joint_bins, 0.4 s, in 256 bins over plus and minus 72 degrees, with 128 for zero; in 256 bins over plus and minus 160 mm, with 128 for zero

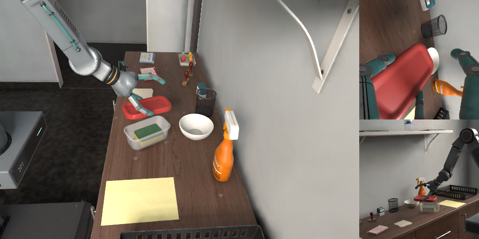R joints -14 22 131 4 -26 59, 586 138 146, 73 20 -66, 61 -64 47, 116, tips 0 -59 146, 64 37 147, -56 33 146. Torso joints 460. Camera 597 -636 657, 10 78 -61, 99 -9 6

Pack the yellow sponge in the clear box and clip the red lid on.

139 128 131 99 122 142 182 128 128 128 128 128 128 128 128 128 128
